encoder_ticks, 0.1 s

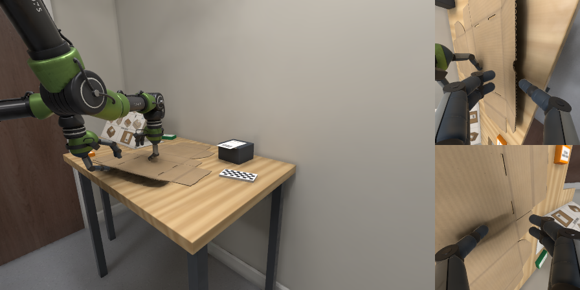R joints -11 18 70 -1 -88 -64, 590 -44 43, 17 61 -78, 18 75 63, 68, tips 0 -41 144, 12 44 146, -12 44 146. L joints -50 -6 102 -2 -94 35, 396 -63 61, 65 -17 -74, -71 19 -67, 39, tips 0 28 145, 12 -29 146, -12 -29 146. Torso joints 669. Base. Camera -103 -700 325, 88 39 -28, 40 -92 0
1924,2258,2844,2035,1048,1314,68,0,-41,144,12,44,146,-12,44,146,1483,1979,3212,2031,973,2445,39,0,28,145,12,-29,146,-12,-29,146,669,0,0,2048

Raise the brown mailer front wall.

1929,2253,2817,2049,1073,1309,103,0,-75,140,12,45,146,-12,45,146,1466,1950,3165,1983,1119,2463,28,0,18,143,12,-21,145,-12,-21,145,667,0,0,2048
